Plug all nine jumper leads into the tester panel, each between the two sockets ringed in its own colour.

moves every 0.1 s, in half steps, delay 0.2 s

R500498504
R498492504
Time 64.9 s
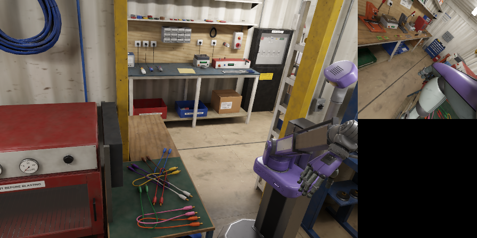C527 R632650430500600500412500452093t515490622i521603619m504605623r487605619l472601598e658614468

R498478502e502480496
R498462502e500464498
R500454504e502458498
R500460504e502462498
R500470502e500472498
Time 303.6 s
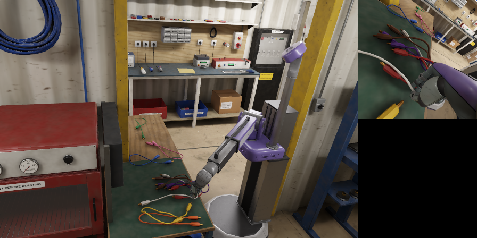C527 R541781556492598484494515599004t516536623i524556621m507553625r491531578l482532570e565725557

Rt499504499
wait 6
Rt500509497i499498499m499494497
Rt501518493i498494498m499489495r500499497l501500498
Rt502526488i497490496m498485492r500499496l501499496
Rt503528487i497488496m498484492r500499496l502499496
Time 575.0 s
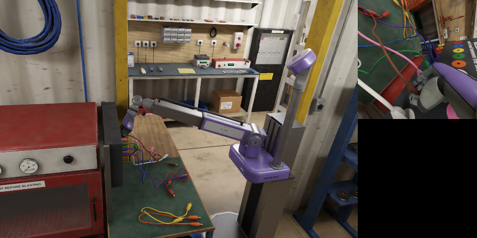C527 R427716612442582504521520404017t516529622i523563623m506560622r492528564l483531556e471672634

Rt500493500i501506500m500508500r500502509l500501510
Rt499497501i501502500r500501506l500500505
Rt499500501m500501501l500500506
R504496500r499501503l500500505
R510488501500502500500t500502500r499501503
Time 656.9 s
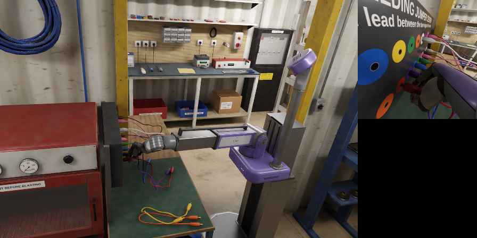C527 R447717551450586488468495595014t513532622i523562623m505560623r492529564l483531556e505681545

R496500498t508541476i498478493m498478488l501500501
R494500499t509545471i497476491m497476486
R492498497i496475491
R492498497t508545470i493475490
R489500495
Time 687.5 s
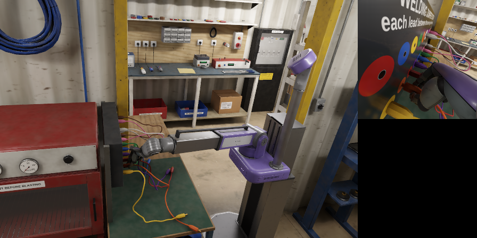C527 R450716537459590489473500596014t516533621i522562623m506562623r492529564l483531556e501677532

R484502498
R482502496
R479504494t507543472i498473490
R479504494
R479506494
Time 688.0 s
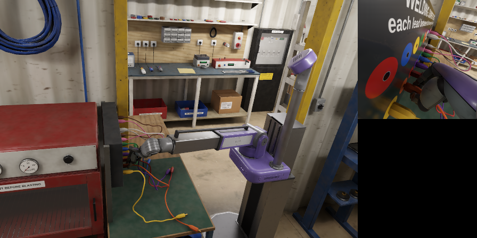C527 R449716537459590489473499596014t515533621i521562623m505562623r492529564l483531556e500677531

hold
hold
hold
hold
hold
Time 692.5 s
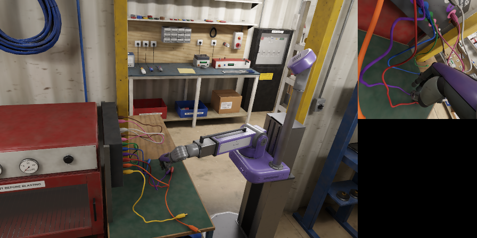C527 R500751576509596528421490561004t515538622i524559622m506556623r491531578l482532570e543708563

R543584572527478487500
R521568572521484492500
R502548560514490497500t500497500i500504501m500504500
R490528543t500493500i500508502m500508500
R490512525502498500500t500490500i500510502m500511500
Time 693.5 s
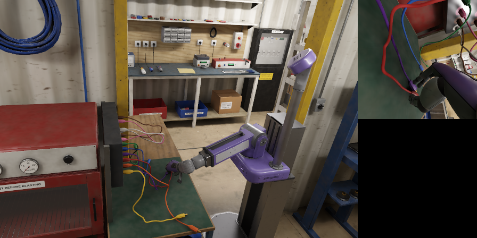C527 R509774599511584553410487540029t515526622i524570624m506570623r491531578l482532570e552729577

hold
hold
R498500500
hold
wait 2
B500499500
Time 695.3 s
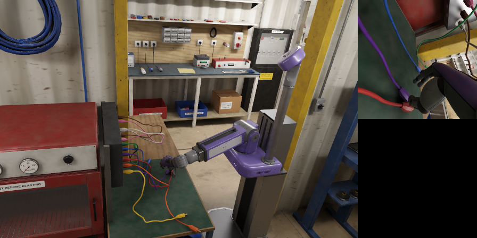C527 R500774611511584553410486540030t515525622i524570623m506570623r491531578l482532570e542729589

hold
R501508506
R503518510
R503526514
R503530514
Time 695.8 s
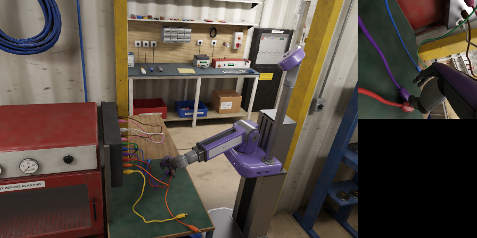C527 R500776612511584553410486540030t515525622i524570623m506570623r491531578l482532570e542730589

R501530510
R501530506
R500524504
R500516502500500498500t500504500i500498500m500498500
R502508500t500507500i500495500m500495500
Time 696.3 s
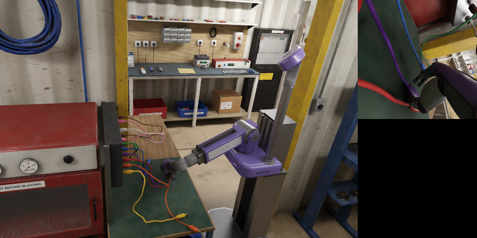C527 R500784614511584553410486541030t515525622i524570623m506570623r491531578l482532570e542736591

Ri500495500
R504502502t501506500i500495500m500495500
Rt501506500i500495500m500495500
R502500502t501500500i500494499m500497500
Rt502507497i499496499m500496498
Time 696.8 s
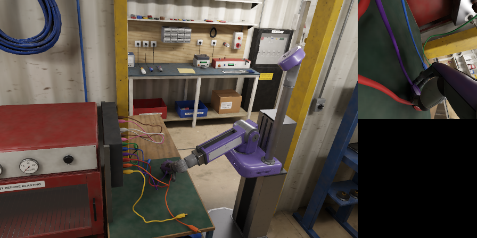C527 R501785613512584553409487541018t514532622i524565623m506565623r491531578l482532570e542737591

Rt503518493i498491498m500491496r500499496l501500497
Rt505528487i497486496m499486494l502499496
Rt504522491i498488497m500489496r501499496
Rt503520492i499489497m500490496r501499496l502500496
Rr500499496l502500496
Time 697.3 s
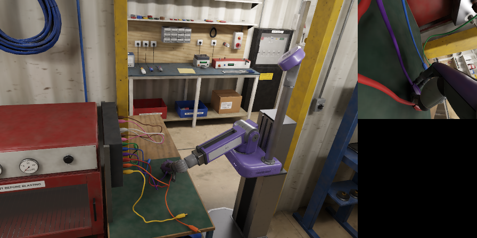C527 R501785613512584553409487540015t514533621i523564623m506564623r491530575l483531567e543737591

Rr500499496
Ri498489497m499490496r500499496l501499496
hold
Rr500499496l500500497
Rr500499496l500500498
R502494502
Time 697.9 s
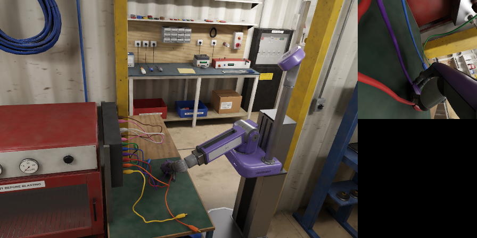C527 R501785613512584553409487541015t514533622i524563623m506564623r492529570l484530560e543737591

R502482502r500500496l500500498
R503460506502504500500
R507434511502510496500
R514414525503520490500
R526406542504530482500t503522491i498487497m500488495r500501498
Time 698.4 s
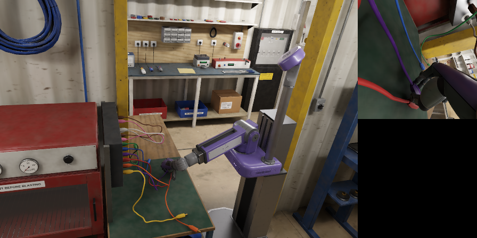C527 R502777614514584553411488543015t514533622i524563623m506564623r492528565l483531557e542731591

R533400555504536478500t503525489i498486496m499487494
R538396563501536474500t504528487i497484495m499486493r500501498
R534390557502526476500m499486494
R526380546500512478500
R515372531498496484500
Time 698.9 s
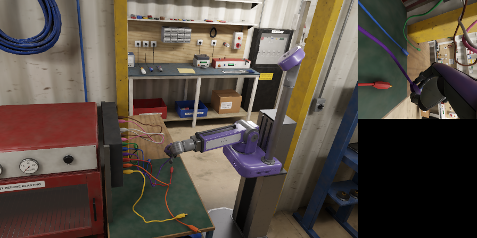C527 R510752626542578546424502565015t514533622i524563623m506563622r492529564l483531557e535709598

R504370516499480488500
R492370503499468492500
R483372494498460496500
R475374488498454498500
R468384485498448500500
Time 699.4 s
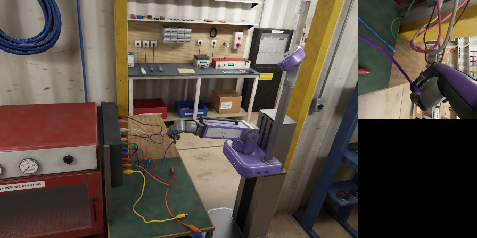C527 R510719629540575552414511550015t514533622i523563623m506563622r493529564l483531557e538683601

R462394480498442500500
R456404478496438500500
R450416477496436502500
R448428477496434502500t503528487
R444440477494430503500
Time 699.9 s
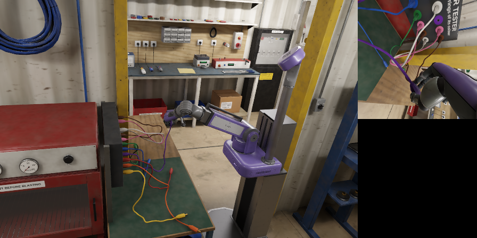C527 R499694624511577563401512502015t514533622i523563623m506563622r493529564l483531557e542661604

R439448476494428501500
R434460478494430501500
R432470478494430501500
R428478479492430501500
R426486479492428501500
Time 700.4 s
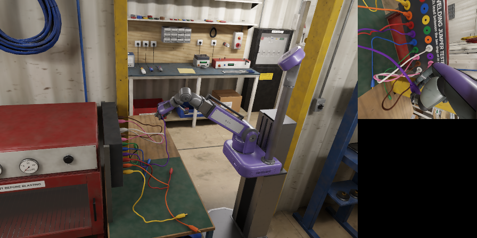C527 R483682618475580554417511445015t514533622i523563623m506563622r493529564l483531557e537650614

R424494479494430499500
R424500479494430499500
R420506480496430498500
R418510482496430496500
R416514480496432496500
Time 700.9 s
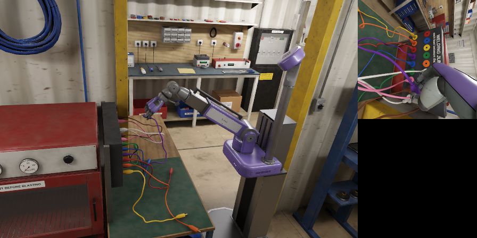C527 R463681611451583527464509407015t514533622i523563623m506563622r493529564l483531557e516647626

R414520480496432496500
R416528480496438496500
R424532483498448496500t502528487i498485496
R445532487498464498500
R467528491500480498500
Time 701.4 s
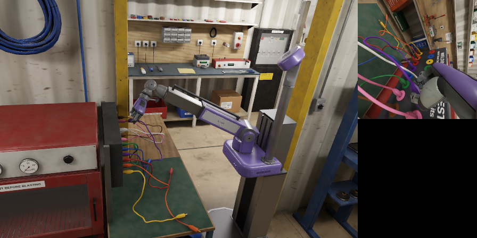C527 R442687604447585497518507402015t514533622i523563623m506563622r493529564l483531557e484650634

R486518497500492500500
R498506498t501520492i499489497m500490496r499500498
R502500502t501519492m500491496
hold
Ri498490497
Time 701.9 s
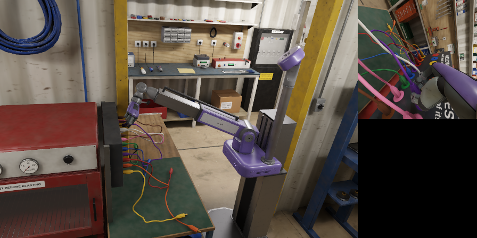C527 R437692603448585491527507404015t513533622i524563623m506564623r492529564l483531557e476653634

hold
hold
hold
R504496502t503519493m499489496
hold
hold
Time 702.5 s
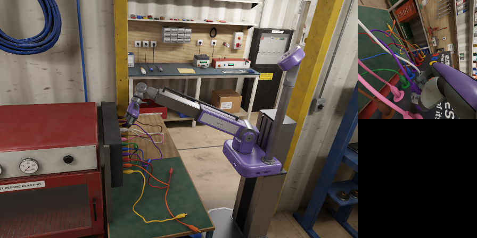C527 R437692603448585492527507404015t513533621i524563623m506564623r492529564l483530556e476653634

hold
R500498500500500498500
R496498498
R492498497500502498500
R490498497
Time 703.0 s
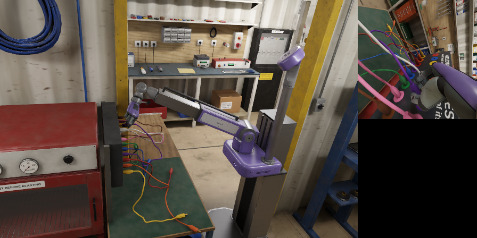C527 R436692603449585492527507404015t513533622i524563623m506564623r492529564l483530556e475653634

R492496499
R492496499
R492498499t504519492
R492498499
R496498498
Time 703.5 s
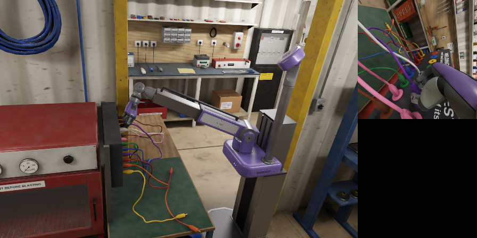C527 R434691602449586492526507404015t514533622i524563623m506564622r492529564l483530556e473653633

R496498500t502521492i498488497
Rt502523490i497486496m500488495
Rt502526489i497484496m499487495r500500499
R500498502t502527487i497483495m499486494
hold
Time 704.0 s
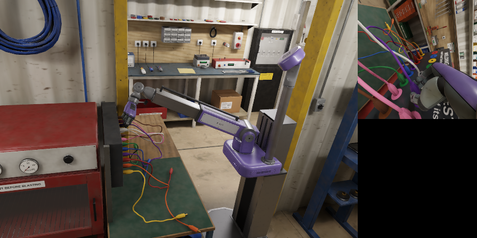C527 R433691602449586492526507404015t515533621i524564623m506564622r492529564l483530556e472653632

Rt503527488
hold
hold
hold
R496502500t504532484i496481494m500484493
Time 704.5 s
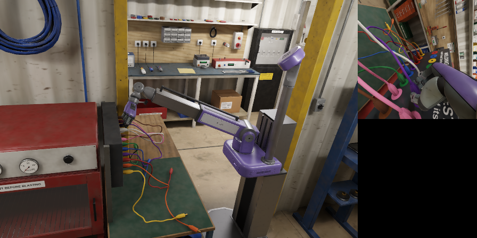C527 R433691602449586492526507404015t514533622i525563623m506563622r492529564l483531556e472653632

R492502499t506541475i495475491m499478489
R488502499t507542473i495474490m499477488
R484502500t506543472i494473490m497476488
R484504498
R484504500
R484502500
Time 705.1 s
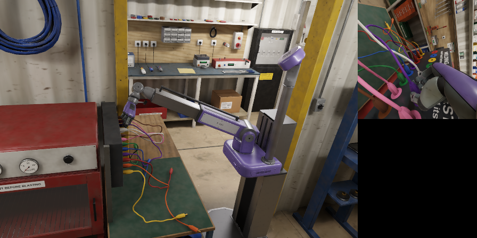C527 R431692601449586492526507404014t515534621i526563623m507563622r492529564l483531556e470653632

R482504498
R478504498
R476506498t507543471i493474490m496476487
hold
hold
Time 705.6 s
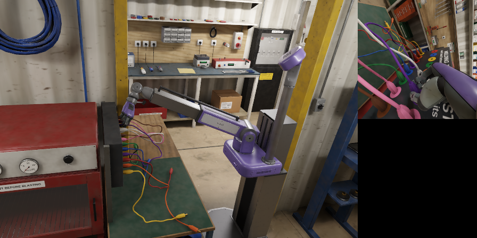C527 R430691601449586492527507404014t516534621i527563623m509564623r492529564l483531556e468653632

R484506500502502502500
hold
hold
R490506501
R494504503
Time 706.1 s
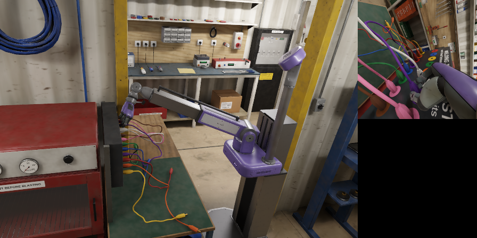C527 R429691601449585492527508404014t516534621i522564623m508564622r492529564l483531556e468653631

R500504502
R504502502t505535480i498479493m497481491
Rt502513496i500493499m499494498r500500499
R500500502t501500500i500501500m501500500r501500500
Rt501500500i500501500m501501500r499500500
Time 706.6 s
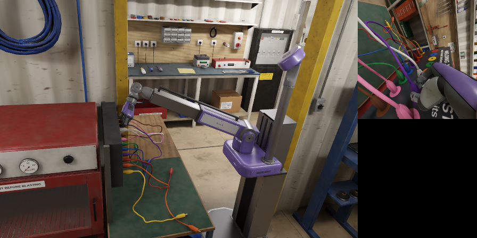C527 R430692601448585493526508404015t515534621i522564623m507564622r492529564l483531556e469653631

Rt501500499i500501500m501501500r499500500
R500500502t501500499i500501500m500501500r499500500
Rt501498499i500503499m501503499
Rt501493500i500507500m500507500r500500503l500500502
Rt500491500m499509500r500501507l500500505
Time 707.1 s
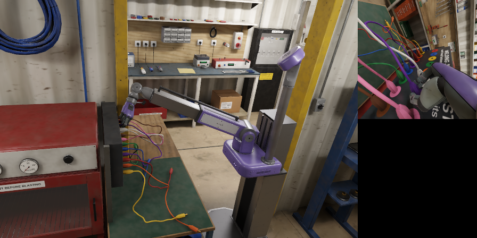C527 R430692601448585493526508404020t516531621i522566623m508566623r492529565l483530557e469653631

Rt499494501i501504500m498505501r500501505l500501510
R506492503i501500500m499501501l500501507
R515484505498502500500t499500500m499498500r499502507l500501505
R533472507498512500500t500504500i501495500m500497500r499502507l500502507
R553462509500524502500t500506500i501494500m500494500
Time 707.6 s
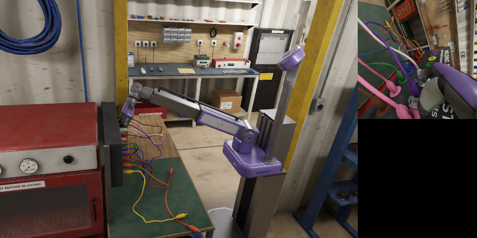C527 R431691601449585493525507404034t515523622i523572623m507573623r492530572l482531565e470652632

R578458513500538504500t500504500i500494500l500501504
R594460515501552506500t500504500i500494500m500494500
R600466517503562506500t500504500i500494499m500494500
R598474517503564506500i500494499m500494500
R596480517503566506500t500504500m500494500
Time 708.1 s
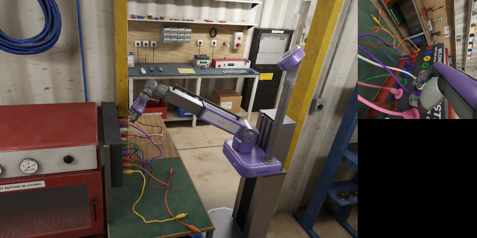C527 R449682605447584513489508401019t515529622i524563623m507565623r491532579l482532570e499646628

R596484517505566506500t500504500m500494500
R594490517507568505500t500504500i500498500m500495500
R592496515507568505500t500504500i500497500
R588504516506570503500t500504500
R584512516506570501500t500503499m499498499r500499499
